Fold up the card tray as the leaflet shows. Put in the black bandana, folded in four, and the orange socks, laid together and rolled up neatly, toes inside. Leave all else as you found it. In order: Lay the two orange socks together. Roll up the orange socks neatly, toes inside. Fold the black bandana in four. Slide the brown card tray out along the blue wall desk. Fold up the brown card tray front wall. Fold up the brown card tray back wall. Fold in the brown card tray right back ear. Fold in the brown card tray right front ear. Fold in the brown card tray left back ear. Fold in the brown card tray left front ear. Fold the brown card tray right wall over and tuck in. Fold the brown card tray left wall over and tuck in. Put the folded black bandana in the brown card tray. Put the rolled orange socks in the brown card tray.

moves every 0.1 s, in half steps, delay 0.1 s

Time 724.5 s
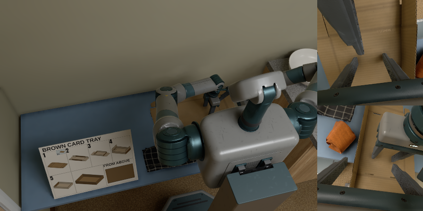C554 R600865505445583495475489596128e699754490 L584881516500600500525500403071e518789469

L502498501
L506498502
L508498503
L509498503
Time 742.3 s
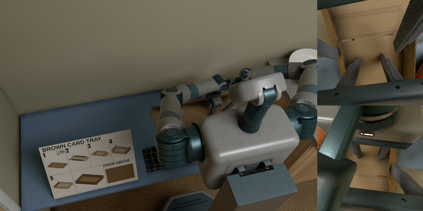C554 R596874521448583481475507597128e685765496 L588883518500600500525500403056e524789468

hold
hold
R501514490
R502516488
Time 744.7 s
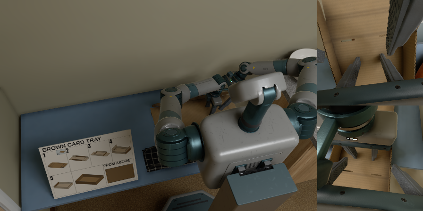C554 R595868527449583478475510596128e683763498 L588883518500600500525500403056e523789468

R504484520508500503500e503488503
R503488516508500503500
R501494509506500502500 L492526497
hold
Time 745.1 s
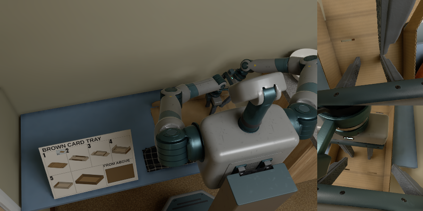C554 R596865531448583481475506597128e684761498 L588883518500600500525500403056e523789468

R500500500503500499500
hold
hold
hold
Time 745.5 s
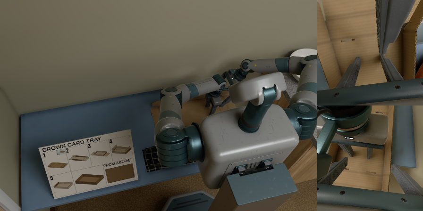C554 R596865531448584482475505597128e684760498 L588883518500600500525500403056e523789468

R503498505500500500460 L492516497
R508496513503500499460 L489506496
R514494521505500497460 L481498494499498502500
R518492527508500496460 L470490490
R522490530510500495460 L456488486
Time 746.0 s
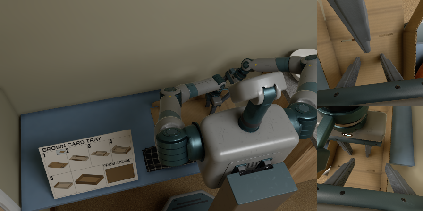C554 R597865533449584483475504597088e685760498 L587883518500600500525500403056e522790468

R524490535512500496460 L446488484
R525492540513500494460 L439494482
R524498542513500494469 L436498483
R522500543511500493500 L436498483
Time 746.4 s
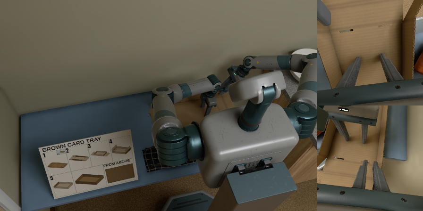C554 R601864540451586489475498597005e686757498 L579881516499600500526500403056e512790468

R522504543511502493500 L436498483
R519506544511502491500 L438498484e442494491
R517510544512502489500 L439498482
R514512540512500489500 L442498483
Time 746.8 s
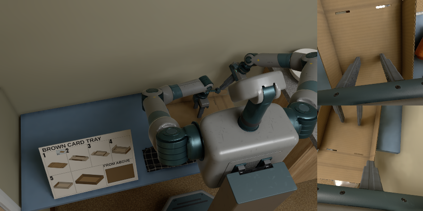C554 R605865548454589494475493597000e685757499 L568881513499600500526500403056e501790466

R511514537511500491500 L446502484
R509512530509500492500 L459508489
R508510521 L473514491
R503506511503502497500 L487514494
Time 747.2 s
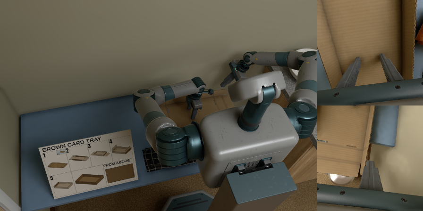C554 R608867555459591500475489596000e681757501 L559881511500600500526500403056e492789464

hold
L497504497
hold
hold
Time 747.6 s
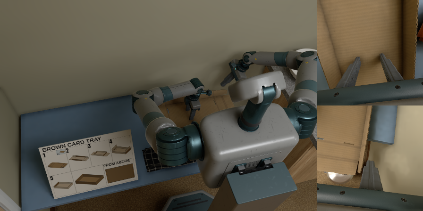C554 R608868556460592501475488596000e680757501 L557883510500600500526500403056e491790463

hold
hold
R499496496
hold
hold
R499496497
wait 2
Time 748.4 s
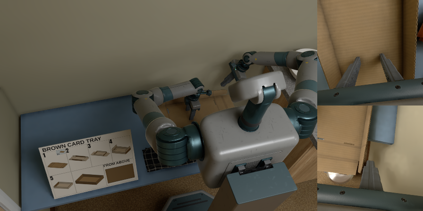C554 R608868556460592501475488596000e680757501 L557883510500600500526500403056e491790463

hold
L497508497
L497512497
L497514497
L497516497
hold
L497518497
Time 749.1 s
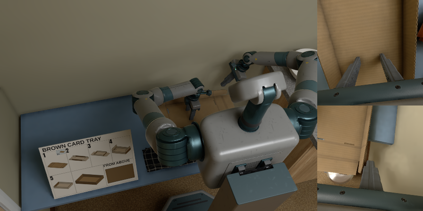C554 R608868556460592502475488596000e680757501 L557883510500600500526500403056e491790463

hold
L497516497
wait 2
R498510499
R498522499
R499532497
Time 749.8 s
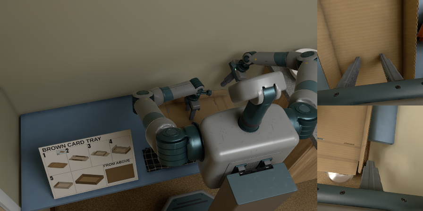C554 R608869556460592501475488596000e679759501 L557883510500600500526500403056e491790463

R499534497
R499532497
R498530499
R498522499
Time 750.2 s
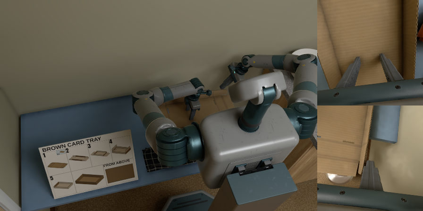C554 R608875556460592501475488596000e678762501 L557883510500600500526500403056e491790463

R498510499
hold
hold
hold
hold
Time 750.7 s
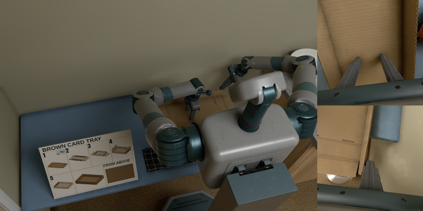C554 R608877556460592502475488596000e677764501 L557883510500600500526500403056e491790463

R500498500
R499498502
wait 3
R501500492
R501500485
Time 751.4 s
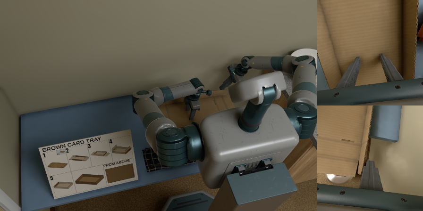C554 R608877556460592502475488596000e677764501 L557883510500600500526500403056e491790463

R504500476
R505498472
R509500467e516488497
R510500463498498499500
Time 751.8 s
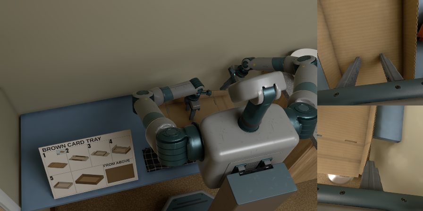C554 R609877553460592502475488596000e679763500 L557883510500600500526500403056e491790463

R511500459496498499500
R507498458494500498500
R499498458494500498500
R493498458494500498500
